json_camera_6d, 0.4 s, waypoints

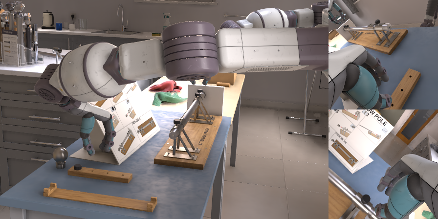R 154 -128 1830, -9 96 27, -100 -10 0, 29, tips 21 33 153, 34 82 155, 9 83 155. L -204 116 1276, 2 95 30, -70 23 -68, 30, tips 22 -33 153, 34 -83 155, 9 -83 154. Base. Camera 533, 3 -97 -26
{"right": {"position": [0.154, -0.128, 1.830], "rotation": [-0.027, 0.271, -0.962, -0.995, -0.098, 0.000], "gripper": 0.029, "thumb": [0.021, 0.033, 0.153], "index": [0.034, 0.082, 0.155], "middle": [0.009, 0.083, 0.155]}, "left": {"position": [-0.204, 0.116, 1.276], "rotation": [0.715, 0.193, -0.672, -0.698, 0.230, -0.678], "gripper": 0.030, "thumb": [0.022, -0.033, 0.153], "index": [0.034, -0.083, 0.155], "middle": [0.009, -0.083, 0.154]}, "base": [0.000, 0.000, 0.000]}

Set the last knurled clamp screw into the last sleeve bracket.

{"right": {"position": [0.155, -0.132, 1.839], "rotation": [0.411, 0.249, -0.877, -0.907, 0.013, -0.421], "gripper": 0.029, "thumb": [0.021, 0.033, 0.153], "index": [0.034, 0.082, 0.154], "middle": [0.009, 0.084, 0.155]}, "left": {"position": [-0.257, 0.139, 1.292], "rotation": [0.931, 0.127, -0.343, -0.365, 0.288, -0.885], "gripper": 0.029, "thumb": [0.022, -0.033, 0.153], "index": [0.034, -0.083, 0.155], "middle": [0.009, -0.083, 0.154]}, "base": [0.000, 0.000, 0.000]}
